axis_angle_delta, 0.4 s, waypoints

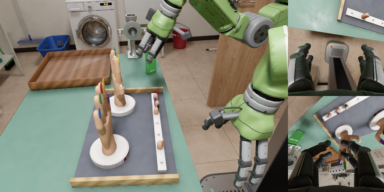R 487 -166 1080, 38 -20 -91, 48 88 1, 24, tips 18 -20 147, 18 20 146, -18 20 147, -18 -20 147. L 339 167 987, 14 -10 -99, 14 -98 12, 126, tips 18 74 147, 18 -74 147, -18 -74 147, -18 74 147. Base. Camera 543 454 1366, -5 -81 -59, -100 8 -3

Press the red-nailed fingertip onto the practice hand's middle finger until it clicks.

right position: -3.3 -1.6 -4.5; rotation: -0.18 -0.20 -0.96 17.7; gripper: 2.4; thumb: 0.0 0.0 0.0; index: 0.0 0.0 0.0; middle: 0.0 0.0 0.0; ring: 0.0 0.0 0.0
left position: 0.0 0.0 0.0
base: 0.0 0.0 0.0
